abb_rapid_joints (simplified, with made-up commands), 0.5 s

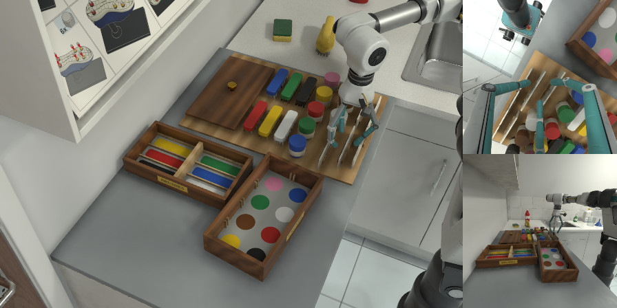R joints 107 90 -107 135 -91 89 -127, 291 -317 90, 1 1 -100, 99 -14 1, 52, tips 0 -30 200, 29 16 200, -29 17 200. Torso joints 409. Base. Camera 301 682 1087, 20 -64 -74, -96 -29 0
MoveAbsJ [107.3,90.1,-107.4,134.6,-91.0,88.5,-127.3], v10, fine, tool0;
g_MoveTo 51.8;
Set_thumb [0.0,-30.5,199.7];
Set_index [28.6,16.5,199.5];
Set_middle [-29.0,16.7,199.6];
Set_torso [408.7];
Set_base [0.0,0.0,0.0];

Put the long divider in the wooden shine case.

MoveAbsJ [109.9,106.8,-107.9,135.0,-93.9,94.4,-142.4], v200, fine, tool0;
g_MoveTo 20.5;
Set_thumb [0.0,-14.6,199.8];
Set_index [15.4,8.6,199.5];
Set_middle [-14.6,8.7,199.6];
Set_base [0.0,-0.2,0.0];
